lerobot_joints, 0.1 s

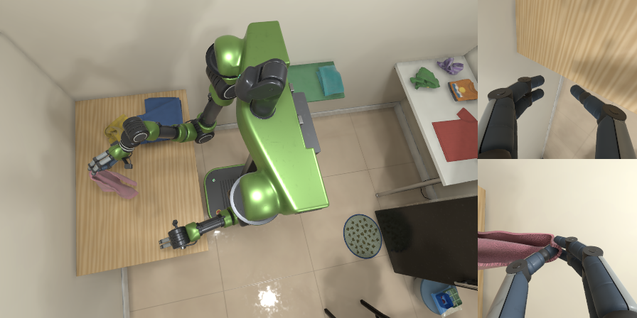R joints -16 13 128 8 -98 -7, 622 -23 545, 88 46 -12, 11 5 99, 0, tips 0 -7 145, 12 3 146, -12 4 147. L joints 12 -16 119 0 -105 -5, 434 290 211, 61 8 -79, -78 -11 -62, 40, tips 0 29 146, 12 -28 147, -12 -28 147. Torso joints 818. Base. Camera 204 294 1524, -14 -27 -95, -98 18 9
{"right_j1.pos": -15.8, "right_j2.pos": 12.6, "right_j3.pos": 128.2, "right_j4.pos": 8.1, "right_j5.pos": -98.2, "right_j6.pos": -7.3, "right_grip.pos": 0, "right_thumb_x.pos": 0.0, "right_thumb_y.pos": -7.2, "right_thumb_z.pos": 145.2, "right_index_x.pos": 11.5, "right_index_y.pos": 2.9, "right_index_z.pos": 146.4, "right_middle_x.pos": -11.5, "right_middle_y.pos": 4.4, "right_middle_z.pos": 147.3, "left_j1.pos": 12.3, "left_j2.pos": -15.7, "left_j3.pos": 119.1, "left_j4.pos": 0.0, "left_j5.pos": -105.1, "left_j6.pos": -4.7, "left_grip.pos": 32, "left_thumb_x.pos": 0.0, "left_thumb_y.pos": 29.2, "left_thumb_z.pos": 145.6, "left_index_x.pos": 11.5, "left_index_y.pos": -28.2, "left_index_z.pos": 146.6, "left_middle_x.pos": -11.5, "left_middle_y.pos": -28.1, "left_middle_z.pos": 146.5, "t1.pos": 817.6, "forward.pos": 0.0, "left.pos": 0.0, "turn_left.pos": 0.0}

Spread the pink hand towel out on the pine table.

{"right_j1.pos": -15.8, "right_j2.pos": 12.6, "right_j3.pos": 128.3, "right_j4.pos": 8.1, "right_j5.pos": -98.1, "right_j6.pos": -7.3, "right_grip.pos": 0, "right_thumb_x.pos": 0.0, "right_thumb_y.pos": 24.3, "right_thumb_z.pos": 124.4, "right_index_x.pos": 11.5, "right_index_y.pos": -20.8, "right_index_z.pos": 132.1, "right_middle_x.pos": -11.5, "right_middle_y.pos": -22.3, "right_middle_z.pos": 131.2, "left_j1.pos": 12.3, "left_j2.pos": -15.7, "left_j3.pos": 119.1, "left_j4.pos": 0.1, "left_j5.pos": -105.1, "left_j6.pos": -4.7, "left_grip.pos": 32, "left_thumb_x.pos": 0.0, "left_thumb_y.pos": 29.6, "left_thumb_z.pos": 145.5, "left_index_x.pos": 11.5, "left_index_y.pos": -28.3, "left_index_z.pos": 146.6, "left_middle_x.pos": -11.5, "left_middle_y.pos": -28.3, "left_middle_z.pos": 146.5, "t1.pos": 817.6, "forward.pos": 0.0, "left.pos": 0.1, "turn_left.pos": 0.0}
